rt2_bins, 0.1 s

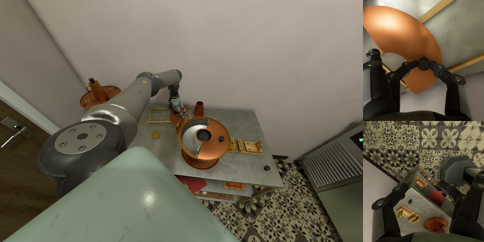R 506 -391 215, 0 0 -100, -100 6 0, 66, tips 0 -42 145, 23 103 129, 0 41 147, -23 102 130. L 587 562 50, 0 -1 -100, -15 99 -1, 21, tips 0 21 144, 23 -91 139, 0 -17 146, -23 -91 138. Base. Head 43 49. Camera 112 54 728, 48 45 -75, 68 -73 0

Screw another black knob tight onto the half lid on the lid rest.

0 128 128 128 128 128 128 120 128 128 128 128 128 128 128 128 128 128 128 128 128 128 128 128 127 86 243 128 128 128 128 129 129 128 128 128 128 130 129 128 128 128 128 128
